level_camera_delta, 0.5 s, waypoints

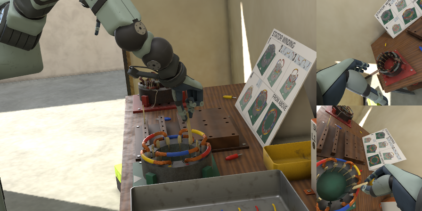R 31 395 1120, -1 100 2, 68 -1 73, 1, tips 12 29 105, 13 49 105, 5 36 61, -8 34 54. L -207 276 1791, 1 100 1, -93 1 -37, 81, tips 13 10 103, 18 -89 104, 3 -89 105, -11 -90 102. Base. Camera 574, -3 31 95, 99 10 0

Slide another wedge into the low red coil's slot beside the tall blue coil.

R504518494500501500499t500501500i500499500m500500500r500500500 L500500500 B500500500
